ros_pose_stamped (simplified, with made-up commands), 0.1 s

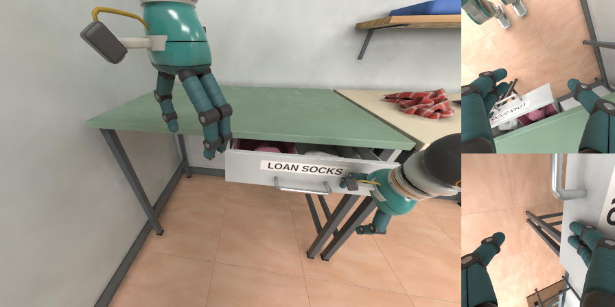R 485 -267 19, 39 0 -92, 92 1 39, 96, tips 0 -60 146, 12 54 147, -12 54 147. L 397 106 243, 0 -1 -100, 54 84 -1, 89, tips 0 54 145, 12 -53 146, -12 -53 147. Base. Head 9 36. Camera 193 13 358, 81 12 -58, 15 -99 0
right_pose: {position: {x: 0.4847, y: -0.2672, z: 0.0189}, orientation: {x: 0.692, y: 0.695, z: 0.137, w: 0.141}}
right_gripper: {position: 0.0964}
right_thumb: {thumb_x: 0.0000, thumb_y: -0.0595, thumb_z: 0.1456}
right_index: {index_x: 0.0115, index_y: 0.0539, index_z: 0.1473}
right_middle: {middle_x: -0.0115, middle_y: 0.0540, middle_z: 0.1473}
left_pose: {position: {x: 0.3968, y: 0.1060, z: 0.2425}, orientation: {x: 0.282, y: 0.959, z: -0.003, w: 0.001}}
left_gripper: {position: 0.0893}
left_thumb: {thumb_x: 0.0000, thumb_y: 0.0536, thumb_z: 0.1452}
left_index: {index_x: 0.0115, index_y: -0.0530, index_z: 0.1464}
left_middle: {middle_x: -0.0115, middle_y: -0.0525, middle_z: 0.1468}
base: {forward: 0.0000, left: 0.0000, turn_left: 0.000}
head: {pan: 0.149, tilt: 0.621}

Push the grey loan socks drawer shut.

right_pose: {position: {x: 0.5299, y: -0.2676, z: 0.0190}, orientation: {x: 0.694, y: 0.691, z: 0.139, w: 0.144}}
right_gripper: {position: 0.1066}
right_thumb: {thumb_x: 0.0000, thumb_y: -0.0587, thumb_z: 0.1455}
right_index: {index_x: 0.0115, index_y: 0.0641, index_z: 0.1453}
right_middle: {middle_x: -0.0115, middle_y: 0.0645, middle_z: 0.1453}
left_pose: {position: {x: 0.3977, y: 0.1058, z: 0.2420}, orientation: {x: 0.282, y: 0.959, z: -0.004, w: 0.001}}
left_thumb: {thumb_x: 0.0000, thumb_y: 0.0535, thumb_z: 0.1453}
left_index: {index_x: 0.0115, index_y: -0.0527, index_z: 0.1469}
left_middle: {middle_x: -0.0115, middle_y: -0.0527, middle_z: 0.1469}
